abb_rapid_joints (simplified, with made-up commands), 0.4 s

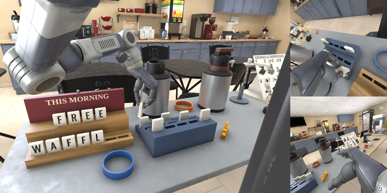R joints 29 -22 46 125 87 -87 -17, 298 -304 1049, 52 62 -58, 85 -45 28, 96, tips 15 -12 123, 21 106 124, 4 106 125, -13 107 122, -28 104 102. L joints 56 48 -78 86 72 -87 -66, 434 201 901, -3 18 -98, 0 98 18, 8, tips 15 -34 124, 24 -56 126, 6 -58 125, -10 -43 56, -22 -41 51. Torso joints 666. Base. Camera -141 107 1173, 91 14 -39, 16 -99 2
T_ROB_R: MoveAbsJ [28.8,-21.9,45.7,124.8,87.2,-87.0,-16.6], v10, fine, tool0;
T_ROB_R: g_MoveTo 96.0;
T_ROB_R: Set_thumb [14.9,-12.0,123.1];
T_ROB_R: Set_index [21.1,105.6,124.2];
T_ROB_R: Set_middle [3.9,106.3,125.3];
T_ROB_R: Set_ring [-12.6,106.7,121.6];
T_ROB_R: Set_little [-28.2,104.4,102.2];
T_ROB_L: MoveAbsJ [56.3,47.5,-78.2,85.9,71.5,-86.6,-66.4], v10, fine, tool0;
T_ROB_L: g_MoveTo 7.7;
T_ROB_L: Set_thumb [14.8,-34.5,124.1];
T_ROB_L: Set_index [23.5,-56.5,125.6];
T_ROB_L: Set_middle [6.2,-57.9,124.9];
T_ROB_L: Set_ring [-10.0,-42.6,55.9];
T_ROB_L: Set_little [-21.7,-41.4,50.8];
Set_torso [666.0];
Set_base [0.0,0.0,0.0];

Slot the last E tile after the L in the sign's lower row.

T_ROB_R: MoveAbsJ [28.8,-21.8,45.8,124.9,87.3,-87.1,-16.5], v10, fine, tool0;
T_ROB_L: MoveAbsJ [58.5,51.4,-83.9,82.0,77.8,-96.1,-94.9], v150, fine, tool0;
T_ROB_L: g_MoveTo 0.0;
T_ROB_L: Set_thumb [16.5,-45.5,120.7];
T_ROB_L: Set_index [22.1,-48.8,122.9];
T_ROB_L: Set_middle [5.4,-52.5,122.1];
T_ROB_L: Set_ring [-10.1,-42.9,55.7];
T_ROB_L: Set_little [-21.3,-41.4,50.8];
Set_base [0.1,0.0,0.0];
